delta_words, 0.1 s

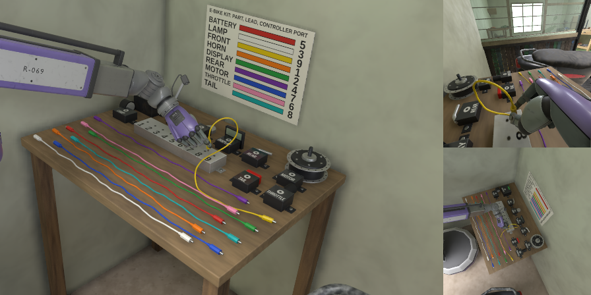R 9 580 1090, 63 75 23, 34 0 -94, 0, tips 14 39 121, 16 61 122, 7 32 70, -8 28 64, -17 30 56. Base. Camera 663, 4 48 88, 100 -9 0

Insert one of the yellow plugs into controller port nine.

R down 2 tipaway 0 open 1t502514494i502485496m500500500r500500498l501500501 B500500500
